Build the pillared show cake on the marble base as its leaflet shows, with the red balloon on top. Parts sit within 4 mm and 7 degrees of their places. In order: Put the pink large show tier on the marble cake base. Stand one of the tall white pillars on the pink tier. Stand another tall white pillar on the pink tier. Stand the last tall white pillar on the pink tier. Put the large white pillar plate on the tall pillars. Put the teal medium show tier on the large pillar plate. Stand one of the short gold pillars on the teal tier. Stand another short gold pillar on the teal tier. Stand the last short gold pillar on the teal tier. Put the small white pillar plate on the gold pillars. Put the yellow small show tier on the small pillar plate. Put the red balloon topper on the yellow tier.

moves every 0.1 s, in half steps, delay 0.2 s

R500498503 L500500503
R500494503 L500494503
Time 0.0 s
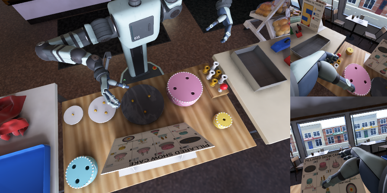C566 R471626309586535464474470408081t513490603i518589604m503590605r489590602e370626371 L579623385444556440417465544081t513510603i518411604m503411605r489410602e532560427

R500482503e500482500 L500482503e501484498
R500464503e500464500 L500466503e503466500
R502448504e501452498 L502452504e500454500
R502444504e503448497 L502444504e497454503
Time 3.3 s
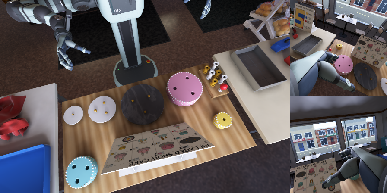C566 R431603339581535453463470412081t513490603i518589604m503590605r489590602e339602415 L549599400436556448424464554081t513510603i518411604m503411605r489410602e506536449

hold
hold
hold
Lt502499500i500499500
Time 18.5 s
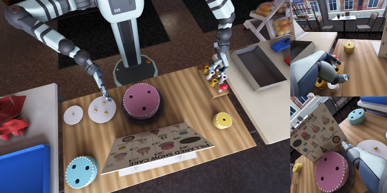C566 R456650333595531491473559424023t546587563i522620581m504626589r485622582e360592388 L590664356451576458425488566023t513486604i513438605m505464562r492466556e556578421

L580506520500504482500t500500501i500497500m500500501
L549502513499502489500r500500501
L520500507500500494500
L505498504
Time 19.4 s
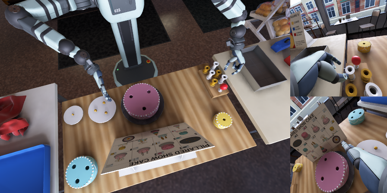C566 R456650333595531491473559424023t546587563i522620581m504626589r485622582e360592388 L612666361461583460427499568021t513483605i513437605m505463563r492466556e566590427

L489522491498500499500
L484540482
L483550480
L484546484t500497500i500501500
L488530490t500494500i500504500
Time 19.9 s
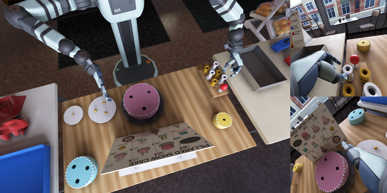C566 R456650333595531491473559424023t546587563i522620581m504626589r485622582e360592388 L610671359462583459427500568021t513483605i513437605m505463563r492466556e566593426

L491514495t500494500
Lt500494500i500504500
Lt500495500i500504500
Lt500495500i500504500
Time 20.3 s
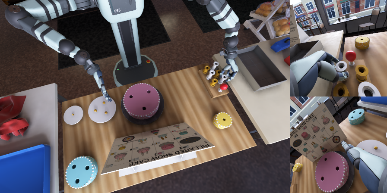C566 R456650333595531491473559424023t546587563i522620581m504626589r485622582e360592388 L608678356462583459427500568013t513478605i513441605m505463563r492466556e565598424

Lt500495500i500504500
Lt500498499i500501500
Lt500494498i500506499m500500499r500500499
Lt500490496i501510497m500500497r500500497
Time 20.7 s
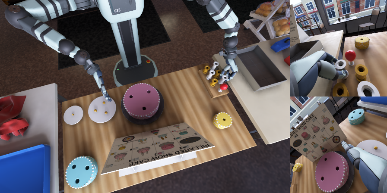C566 R456650333595531491473559424023t546587563i522620581m504626589r485622582e360592388 L608678356462583459427500568008t513474605i513443605m505463563r492466556e565598424

Lt501488496i502513496
Lm500500497r500500497
L499498502t501487496m500500497
Lr500500498
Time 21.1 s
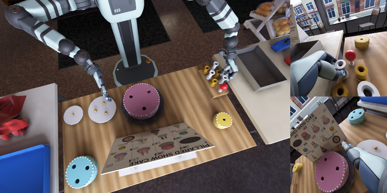C566 R456650333595531491473559424023t546587563i522620581m504626589r485622582e360592388 L608678356462583459427500568006t513473604i513444605m505463560r492466553e565598424

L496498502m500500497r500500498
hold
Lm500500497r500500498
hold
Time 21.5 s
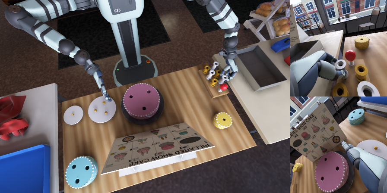C566 R456650333595531491473559424023t546587563i522620581m504626589r485622582e360592388 L607678356462583459427500568006t512473604i513445605m505463556r492466551e565598424

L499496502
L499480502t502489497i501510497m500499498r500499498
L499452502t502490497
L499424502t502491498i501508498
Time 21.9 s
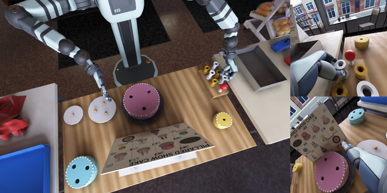C566 R456650333595531491473559424023t546587563i522620581m504626589r485622582e360592388 L607678356462583459427500568006t512473604i513445605m505463554r492466549e565598424

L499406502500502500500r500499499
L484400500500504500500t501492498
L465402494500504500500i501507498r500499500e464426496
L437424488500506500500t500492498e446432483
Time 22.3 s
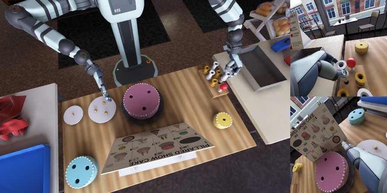C566 R456650333595531491473559424023t546587563i522620581m504626589r485622582e360592388 L607662356462583459427500569007t513473605i513444605m505462553r492465547e562584425

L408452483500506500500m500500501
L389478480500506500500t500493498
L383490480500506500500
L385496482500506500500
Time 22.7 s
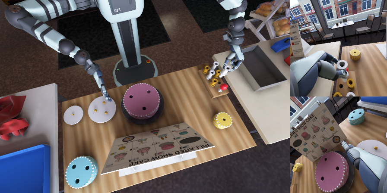C566 R456650333595531491473559424023t546587563i522620581m504626589r485622582e360592388 L596650354460583460430500571007t513473605i513444605m505462553r492464547e553573423

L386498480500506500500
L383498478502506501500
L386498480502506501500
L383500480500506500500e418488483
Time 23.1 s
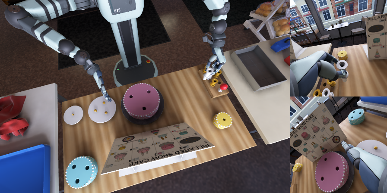C566 R456650333595531491474559424023t546587563i522620581m504626589r485622582e361592388 L568649349459583462433501574007t513473605i513444605m505462553r492464547e533563417

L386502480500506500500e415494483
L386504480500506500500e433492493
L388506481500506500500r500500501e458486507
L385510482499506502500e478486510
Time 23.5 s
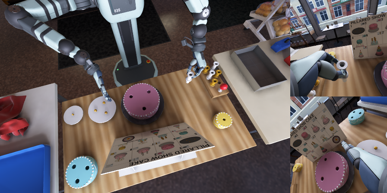C566 R456650333595531491474559424023t546587563i522620581m504626589r485622582e361592388 L544649344457583464436500577007t513473605i513444605m505462553r492464547e516560415

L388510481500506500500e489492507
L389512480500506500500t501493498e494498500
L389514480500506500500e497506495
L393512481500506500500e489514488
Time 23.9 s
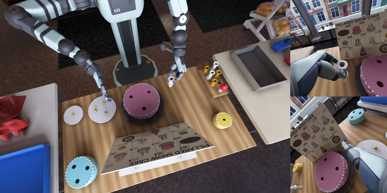C566 R456650333595531491474559424023t546587563i522620581m504626589r485622582e361592388 L520651340456583466439500580007t513473605i513444605m505462553r492464548e513557417

L406510484500504500500e486516486
L432508490500504500500e490516487
L464504496e495512491
L489502501
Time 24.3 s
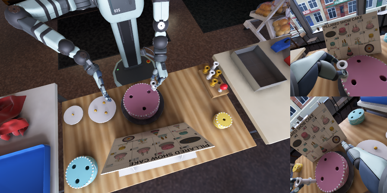C566 R456650333595531491474559424023t546587563i522620581m504626589r485622582e361592388 L501654337455583468442500581008t513473605i513444605m505462553r492464548e511559416

hold
hold
hold
hold
